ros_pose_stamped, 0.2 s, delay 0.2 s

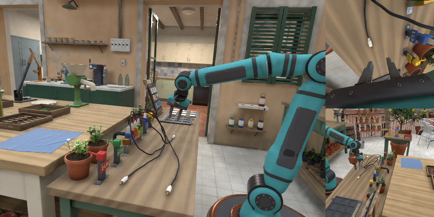R 479 -256 123, 13 -38 -92, 95 -21 22, 38. Camera 581 793 382, -3 -98 -20, -100 2 6
pose: {position: {x: 0.4788, y: -0.2563, z: 0.1230}, orientation: {x: 0.774, y: 0.600, z: -0.066, w: 0.191}}
gripper: {position: 0.0377}

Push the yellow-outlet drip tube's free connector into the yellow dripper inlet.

pose: {position: {x: 0.4762, y: -0.2424, z: 0.0763}, orientation: {x: 0.678, y: 0.664, z: -0.188, w: 0.254}}
